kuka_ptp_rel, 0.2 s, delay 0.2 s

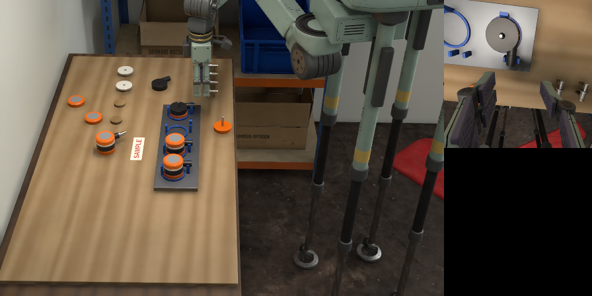R joints 78 106 -67 131 -63 96 -117, 543 -42 912, 0 0 -100, -9 -100 0, 59. Torso joints 575. Base. Camera 808 1552 1932, -16 -78 -61, -98 19 2

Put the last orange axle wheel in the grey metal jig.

PTP_REL {A1 -2.27, A2 1.24, A3 0.90, A4 2.31, A5 1.66, A6 -1.45, A7 4.69}
SET_base({forward -0.2, left -0.3, turn_left 0.00})
